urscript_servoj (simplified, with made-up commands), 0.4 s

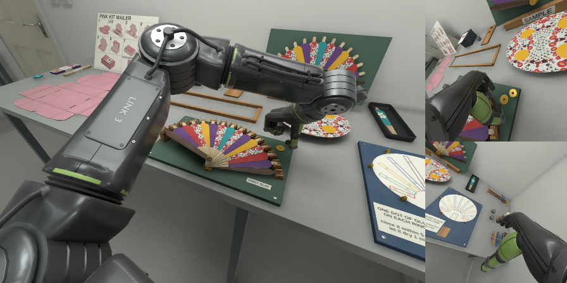R joints 143 63 -97 85 97 -98 23, 441 -388 1161, 0 0 -100, 100 0 0, 96, tips 15 -12 123, 21 106 124, 4 106 125, -13 107 122, -28 104 102. L joints 115 18 -113 87 82 -96 118, 550 132 903, -1 0 -100, -57 -82 0, 22, tips 16 -21 106, 17 -72 108, 6 -43 74, -9 -40 66, -22 -39 59. Torso joints 273. Base. Head 35 40. Camera 92 46 1252, 63 45 -64, 58 -82 0
right: servoj([2.4962, 1.0970, -1.6951, 1.4900, 1.6882, -1.7065, 0.3932])
right: rq_move(0)
right: set_thumb([0.015, -0.012, 0.123])
right: set_index([0.021, 0.106, 0.124])
right: set_middle([0.004, 0.106, 0.125])
right: set_ring([-0.013, 0.107, 0.122])
right: set_little([-0.028, 0.104, 0.102])
left: servoj([2.0003, 0.3176, -1.9662, 1.5110, 1.4345, -1.6671, 2.0553])
left: rq_move(198)
left: set_thumb([0.016, -0.021, 0.106])
left: set_index([0.017, -0.072, 0.108])
left: set_middle([0.006, -0.043, 0.074])
left: set_ring([-0.009, -0.040, 0.066])
left: set_little([-0.022, -0.039, 0.059])
set_torso([0.273])
set_base([0.000, 0.000, 0.0000])
set_head([0.6162, 0.6932])

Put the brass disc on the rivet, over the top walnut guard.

right: servoj([2.4974, 1.0952, -1.6944, 1.4848, 1.6893, -1.7083, 0.3902])
left: servoj([1.9989, 0.3140, -1.9971, 1.5256, 1.4329, -1.6328, 2.0748])
left: rq_move(199)
left: set_thumb([0.016, -0.022, 0.106])
left: set_index([0.016, -0.072, 0.108])
left: set_ring([-0.010, -0.040, 0.065])
set_torso([0.272])
set_base([0.000, 0.000, -0.0001])
